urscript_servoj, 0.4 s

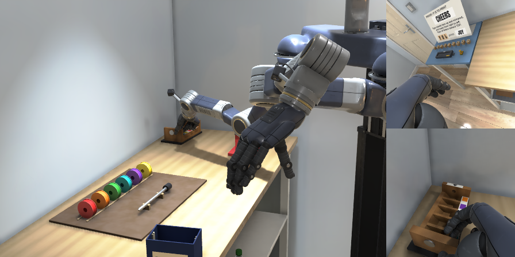R joints 77 51 -11 43 -23 -56 91, 219 -874 59, 33 -42 -85, -78 -63 0, 28, tips 15 24 124, 23 68 125, 6 66 126, -10 40 66, -22 39 60. L joints -18 100 69 88 -64 -98 -65, 533 360 339, 0 0 -100, -100 0 0, 96, tips 15 12 123, 21 -106 124, 4 -106 125, -13 -107 122, -28 -104 102. Torso joints 577. Base. Camera 963 1092 682, -37 -89 -28, -92 39 -3
servoj([1.3516, 0.8897, -0.1874, 0.7418, -0.4009, -0.9713, 1.5931]) # right
rq_move(181) # right
set_thumb([0.015, 0.024, 0.124]) # right
set_index([0.023, 0.068, 0.125]) # right
set_middle([0.006, 0.066, 0.126]) # right
set_ring([-0.010, 0.040, 0.066]) # right
set_little([-0.022, 0.039, 0.060]) # right
servoj([-0.3113, 1.7446, 1.2024, 1.5332, -1.1209, -1.7017, -1.1268]) # left
rq_move(0) # left
set_thumb([0.015, 0.012, 0.123]) # left
set_index([0.021, -0.106, 0.124]) # left
set_middle([0.004, -0.106, 0.125]) # left
set_ring([-0.013, -0.107, 0.122]) # left
set_little([-0.028, -0.104, 0.102]) # left
set_torso([0.577])
set_base([0.000, 0.000, 0.0000])

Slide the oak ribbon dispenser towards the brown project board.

servoj([1.3511, 0.8910, -0.1875, 0.7334, -0.4031, -0.9647, 1.5973]) # right
rq_move(220) # right
set_thumb([0.015, 0.031, 0.124]) # right
set_index([0.024, 0.060, 0.126]) # right
set_middle([0.006, 0.056, 0.126]) # right
set_ring([-0.010, 0.041, 0.066]) # right
set_base([0.000, 0.000, 0.0005])
